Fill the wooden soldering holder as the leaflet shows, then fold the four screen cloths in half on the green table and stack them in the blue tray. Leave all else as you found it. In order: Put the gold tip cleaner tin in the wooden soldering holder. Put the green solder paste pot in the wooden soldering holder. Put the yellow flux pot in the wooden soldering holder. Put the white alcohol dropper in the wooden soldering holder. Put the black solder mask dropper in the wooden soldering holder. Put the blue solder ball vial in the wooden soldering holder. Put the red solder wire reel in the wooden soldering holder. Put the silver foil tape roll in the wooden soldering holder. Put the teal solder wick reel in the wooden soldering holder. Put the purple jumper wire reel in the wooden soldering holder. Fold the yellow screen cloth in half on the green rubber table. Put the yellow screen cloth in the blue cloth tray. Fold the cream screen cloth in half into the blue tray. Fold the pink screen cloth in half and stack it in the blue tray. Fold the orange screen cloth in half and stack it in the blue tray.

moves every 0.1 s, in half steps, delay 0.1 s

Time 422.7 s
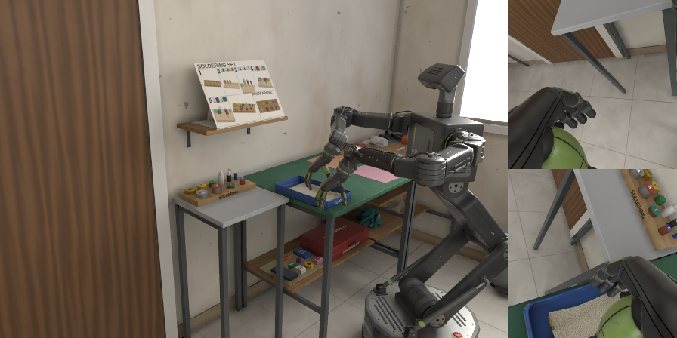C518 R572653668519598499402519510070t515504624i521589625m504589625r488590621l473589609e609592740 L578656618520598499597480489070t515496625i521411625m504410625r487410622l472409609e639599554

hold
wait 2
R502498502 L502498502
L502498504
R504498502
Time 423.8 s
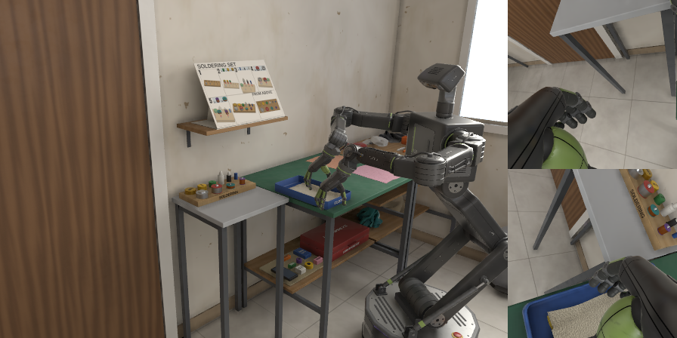C518 R572654668519598499402519510070t515504624i521589625m504589625r488590621l473589609e610592741 L578656618520598499597480488070t515496625i521411625m504410625r487410622l472409609e639599555

B493494481
B489491471
B485487461
B482485452
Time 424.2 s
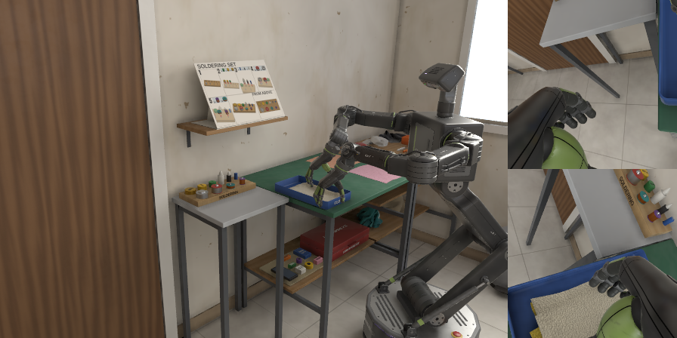C518 R577654683518598498403519518070t515504624i521589625m504589625r488590621l473589609e620592753 L578656633520598497596480480070t515496625i521411625m504410625r487410622l472409609e634599564

B480483445
B477481438
B474479432
B472477427
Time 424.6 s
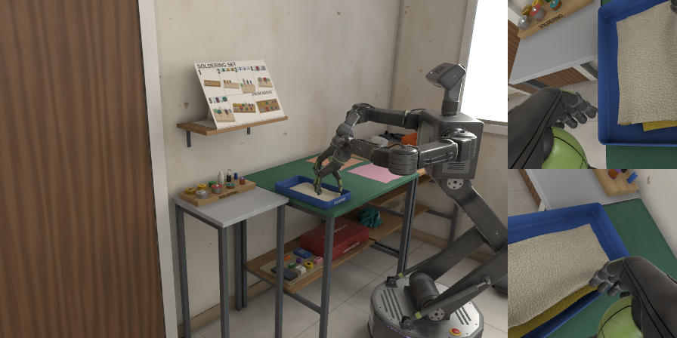C518 R592654714518598494408519535070t515504624i521589625m504589625r488590621l473589609e647592774 L584656665519598494591480463070t515496625i521411625m504410625r487410622l472409609e626599587

B470476422
B469476420
B469476419
R501498497 B469476419
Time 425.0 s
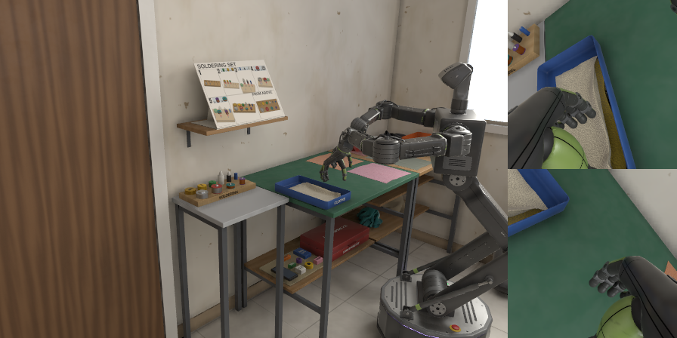C518 R620654750516598490419519556070t515504624i521589625m504589625r488590621l473589609e687592795 L600656704516598489580480443070t515496625i521411625m504410625r487410622l472409609e623599618

B470476421
B471477424
B472478427
B474479433
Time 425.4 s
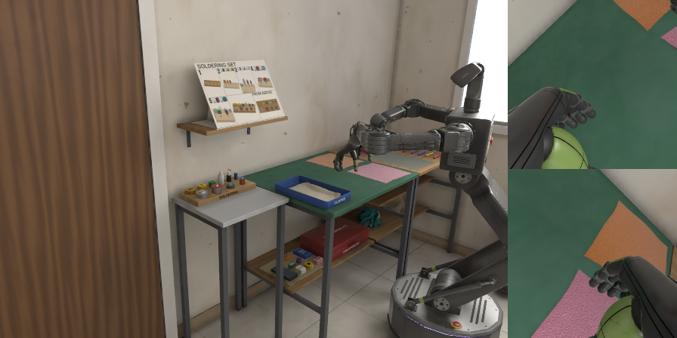C518 R658654780513598486436519575070t515504624i521589625m504589625r488590621l473589609e730592806 L628656741513598485562480424070t515496625i521411625m504410625r487410622l472409609e626599649

R500498497500500500500 B478481440
B480484447
B483486454
B486488463
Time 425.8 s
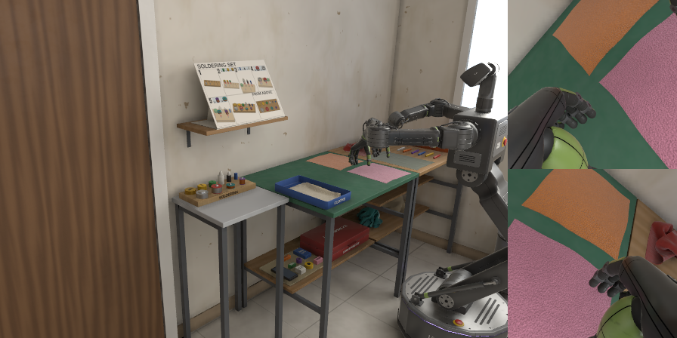C518 R682654792510598484447519583070t515504624i521589625m504589625r488590621l473589609e762592807 L646656757511598483551480416070t515496625i521411625m504410625r487410622l472409609e633599669

B490491473
B494495483
R500498497 B498498492
hold
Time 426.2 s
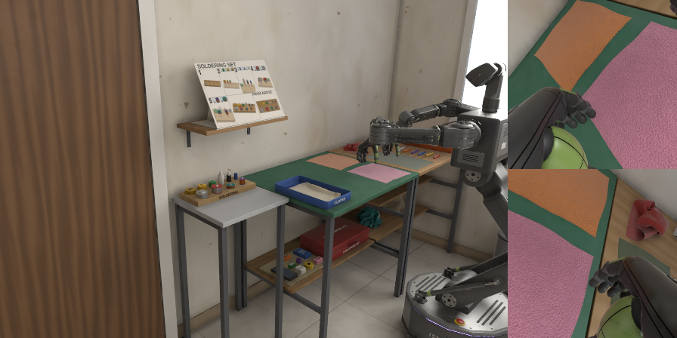C518 R692654796509598484452519586070t515504624i521589625m504589625r488590621l473589609e773592807 L654656763510598483546480413070t515496625i521411625m504410625r487410622l472409609e636599677

hold
hold
hold
hold
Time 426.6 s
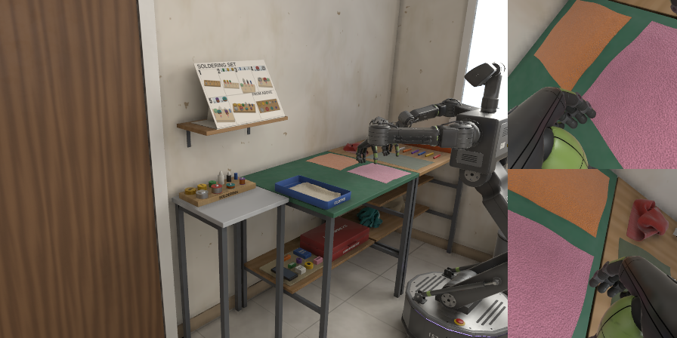C518 R692654796510598484452519586070t515504624i521589625m504589625r488590621l473589609e772592807 L654656763510598483546480413070t515496625i521411625m504410625r487410622l472409609e636599676

hold
hold
R499506502498500499500t500505500i500495500m500495500r500495500l500496501 L500504503t500496500i500505500m500505500r500504500l500504501
R497512503t500512500i500488500m500488500r500488500l500488500 L500512506498500499500t500489500i500513500m500512500r500512500l500512501
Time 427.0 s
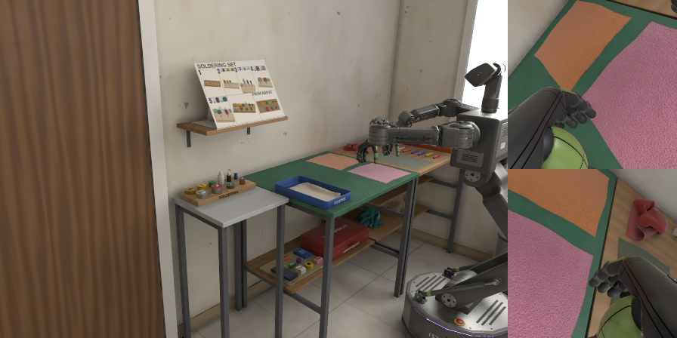C518 R692654796510598484452519586068t515505624i521588625m504588626r488588621l473588609e772592807 L654656763510598483546480413068t515495625i521413625m504412625r487411622l473410609e636599677

R497520503496500499500t500512500i500488500m500488500r500488500 L499520507496500499500t500489500i500513500m500512500r500512500l500512500
R498526506494500498500t500505500i500499500m500497500r500494500l500497499 L498524509494500498500t500490500i500505500m500506500r500506500l500508499
R495528509494500498500t500504500i500498500m500499500r500496500l500499500 L498528511494498498500t500497500i500503500m500505500r500505500
R493526508494500498500i500496500m500496500 L498528511494498498500t500498500r500503500
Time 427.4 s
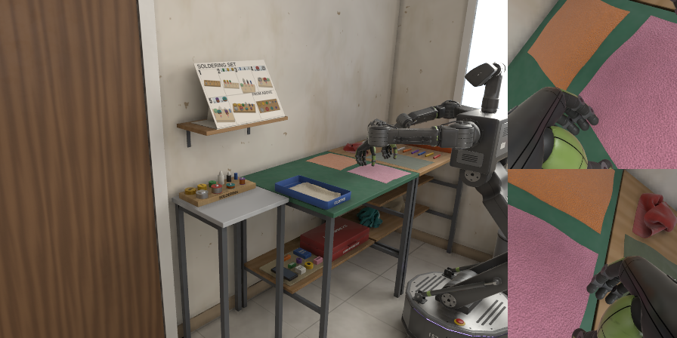C518 R690660797512597480453523585049t515515625i521579626m504579626r488577621l473579609e771595806 L653662765512597479546476415045t515483625i521424625m504423625r487423622l473423609e637602680

R495528506494498498500t500504500l500498500 L496526510496500499500m500501500
R495526506494498498500t500505499m500498499 L496526510496500499500t500492499i500504500m500502500
R499522504t500512498i500494499m500497499 L499522507t500497499i500501500m500501500
R500516500t499500500i500499500m500499500 L500516503i500499500
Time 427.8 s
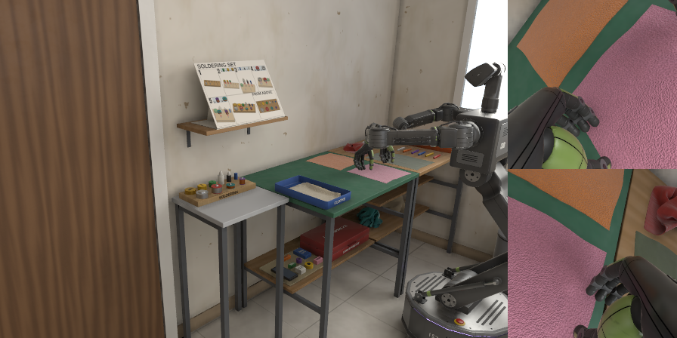C518 R689666799514596476452528583036t515523624i521573625m504574625r488575621l473577609e770599806 L652668767513596476546473416037t515479624i521428625m504426625r487425622l473423609e639605684

R501514498t500497501i500501500m500500501 L503514500500500500500t500502500
R501512498 L501514498
R501510498t500498500 L501510498
R501506498 L501506498
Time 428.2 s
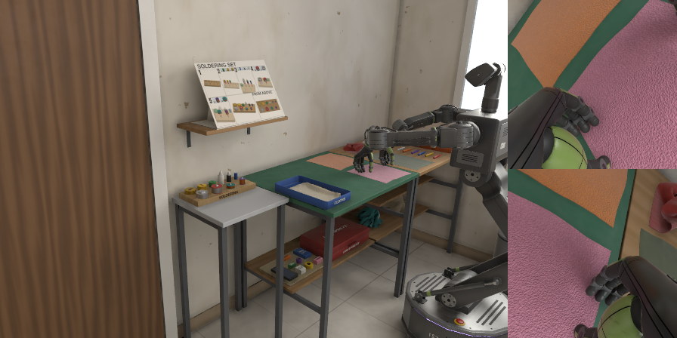C518 R689669799514596476452527584039t515520624i521574625m504574626r488575621l473577609e769600806 L652671767513596476546472416040t515480624i521426625m504426625r487425622l473423609e639606684

hold
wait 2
R501500498 L501500498
R501506498 L501504498
R501508498 L501506498
